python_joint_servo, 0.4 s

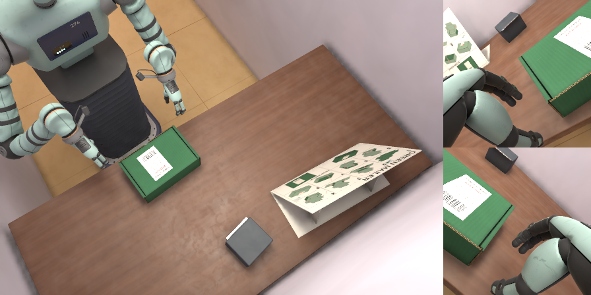R joints 34 30 -19 133 74 -136 102, 445 -149 928, 1 15 -99, 100 -4 1, 50, tips 13 8 104, 18 70 105, 3 71 105. L joints 30 13 -9 133 70 -148 91, 444 154 927, 0 -14 -99, -100 -5 0, 49, tips 13 -8 105, 17 -71 106, 4 -70 106. Torso joints 226. Base. Camera 1003 -121 2051, -27 26 -93, 63 77 3
right.servo_j([0.590, 0.518, -0.330, 2.324, 1.298, -2.376, 1.772])
right.gripper.move(0.050)
right.move_thumb(0.013, 0.008, 0.104)
right.move_index(0.018, 0.070, 0.105)
right.move_middle(0.003, 0.071, 0.105)
left.servo_j([0.516, 0.221, -0.156, 2.318, 1.228, -2.586, 1.597])
left.gripper.move(0.049)
left.move_thumb(0.013, -0.008, 0.105)
left.move_index(0.017, -0.071, 0.106)
left.move_middle(0.004, -0.070, 0.106)
torso.move(0.226)
base.move(0.000, 0.000, 0.000)

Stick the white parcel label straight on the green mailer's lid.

right.servo_j([0.591, 0.525, -0.328, 2.324, 1.319, -2.394, 1.785])
left.servo_j([0.515, 0.221, -0.157, 2.318, 1.227, -2.585, 1.597])
left.gripper.move(0.050)
left.move_thumb(0.013, -0.009, 0.105)
left.move_index(0.017, -0.070, 0.106)
left.move_middle(0.004, -0.071, 0.106)
